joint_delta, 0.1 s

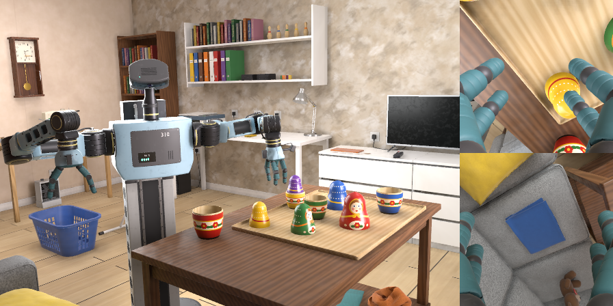R joints 88 78 -66 116 -80 110 130, 391 -338 995, 0 0 -100, 0 100 0, 112, tips 19 -66 131, 19 66 131, -19 66 131, -19 -66 131. L joints 81 109 -72 130 -86 96 14, 304 434 926, 1 8 -100, 99 -13 0, 59, tips 19 38 131, 19 -38 131, -19 -38 131, -19 38 132. Torso joints 609. Base. Camera 1888 -380 1339, -92 36 -17, 37 93 -3

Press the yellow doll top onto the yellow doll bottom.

R500501500501501500500500 L482376500488504487616501t500500500i500500500m500500500r500500500 B500500500
